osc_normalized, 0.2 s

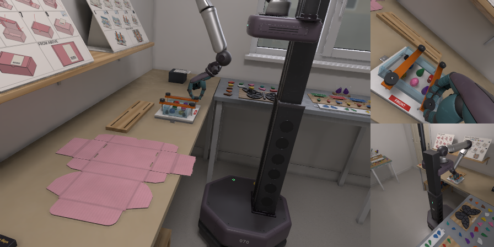R 357 10 865, 0 1 -100, 100 -1 0, 19, tips 14 28 124, 24 62 125, 6 62 125, -10 41 58, -21 41 52. Base. Camera 188 1274 1294, 15 -90 -42, -98 -20 7

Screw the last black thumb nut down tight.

[0.003, -0.001, 0.000, 0.001, 0.016, -0.638, 0.91, 0.000, 0.000, 0.000, 0.000, 0.000, 0.000, 0.000, 0.000, 0.000, 0.000, 0.000, 0.000, 0.000, 0.000, 0.000, 0.000, 0.000, 0.000]
